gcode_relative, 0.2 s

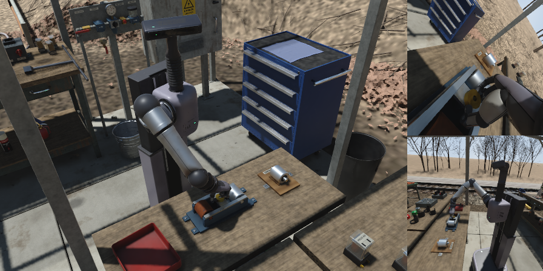R 464 -182 926, 1 0 -100, 23 97 0, 19, tips 14 16 91, 14 59 92, 5 38 52, -8 36 47. Base. Camera 1052 -826 1870, -58 56 -59, 72 69 -4

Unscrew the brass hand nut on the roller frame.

G91 G1 X-0.1 Y0.3 Z0.5 A-0.1 B0.1 C22.9 S3.9
